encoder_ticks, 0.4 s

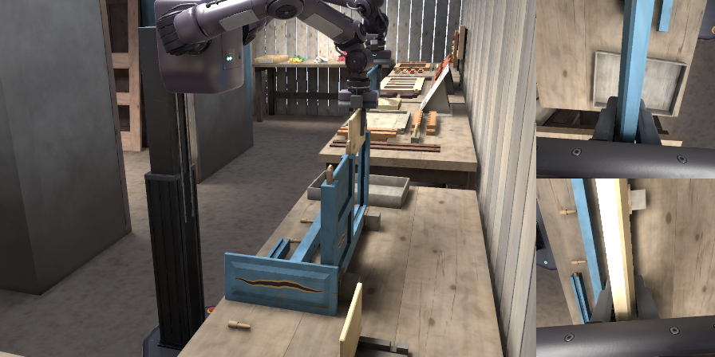R joints 108 1 -121 77 -64 24 77, 520 20 354, 0 0 -100, 100 0 0, 18. L joints 131 45 -138 90 -74 27 37, 526 338 449, 0 0 -100, -100 1 0, 18. Torso joints 874. Base. Camera 747 -1506 692, -30 90 -30, 95 31 -3
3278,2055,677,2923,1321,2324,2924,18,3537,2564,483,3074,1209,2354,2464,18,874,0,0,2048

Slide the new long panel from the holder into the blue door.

3203,2029,625,2885,1384,2277,2930,0,3538,2564,484,3074,1208,2355,2464,0,874,0,0,2048
